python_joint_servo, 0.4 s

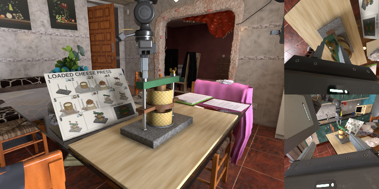R joints 42 43 -28 125 -58 39 -119, 359 -97 446, -35 93 -10, 93 36 10, 110. L joints 37 114 -66 112 -59 8 2, 205 660 269, 0 0 -100, 100 -4 0, 44. Torso joints 852. Base. Camera -414 758 337, 96 -14 -23, -15 -99 -1
right.servo_j([0.731, 0.747, -0.491, 2.182, -1.011, 0.673, -2.080])
right.gripper.move(0.110)
left.servo_j([0.649, 1.995, -1.153, 1.958, -1.027, 0.145, 0.039])
left.gripper.move(0.044)
torso.move(0.852)
base.move(0.000, 0.000, 0.000)

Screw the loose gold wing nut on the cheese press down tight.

right.servo_j([0.730, 0.749, -0.490, 2.183, -1.010, 0.674, -2.081])
left.servo_j([0.649, 2.065, -1.059, 2.018, -1.095, 0.204, 0.069])
